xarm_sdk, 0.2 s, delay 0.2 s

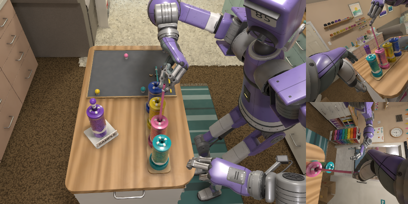R 451 78 345, 57 48 -67, -60 80 7, 0, tips 15 38 125, 16 57 126, 7 44 68, -10 39 61. L 381 321 224, 21 -36 -91, -80 47 -37, 85, tips 15 4 124, 24 -97 125, 7 -97 125, -10 -40 66. Base. Camera 622 542 849, -18 -62 -76, -97 23 5
right.set_servo_cartesian([450.5, 78.0, 345.0, 174.3, 47.7, -147.5])
right.set_gripper_position(0)
right.move_thumb(15.3, 38.4, 124.7)
right.move_index(16.2, 57.4, 126.2)
right.move_middle(6.6, 44.2, 67.7)
right.move_ring(-9.8, 39.5, 60.7)
left.set_servo_cartesian([381.2, 321.3, 223.9, -157.5, -11.0, -124.8])
left.set_gripper_position(757)
left.move_thumb(15.1, 3.6, 124.3)
left.move_index(23.6, -96.8, 125.4)
left.move_middle(6.8, -96.8, 125.3)
left.move_ring(-10.2, -40.3, 65.8)
base.move(0.0, 0.0, 0.0)

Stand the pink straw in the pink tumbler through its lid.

right.set_servo_cartesian([450.3, 78.8, 331.9, 174.3, 47.6, -147.5])
right.move_thumb(15.6, 42.6, 123.2)
right.move_index(16.9, 52.3, 124.7)
right.move_middle(6.6, 44.2, 67.1)
right.move_ring(-9.8, 39.5, 60.8)
left.set_servo_cartesian([381.3, 321.6, 223.8, -157.5, -11.0, -124.8])
left.move_index(23.6, -97.0, 125.3)
left.move_ring(-10.2, -40.3, 65.9)
base.move(0.0, -0.2, 0.0)
